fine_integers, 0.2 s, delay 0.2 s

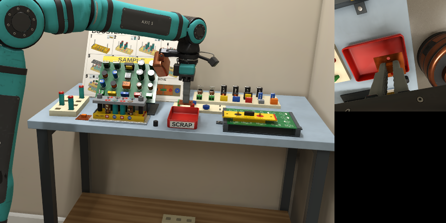R 548 -472 944, 0 1 -100, -100 2 0, 12. Camera -696 -525 1312, 94 9 -32, 10 -99 3
54829,-47185,94400,-21979,22353,35,1153

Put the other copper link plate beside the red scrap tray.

54144,-54884,89664,-22020,22387,-24,0
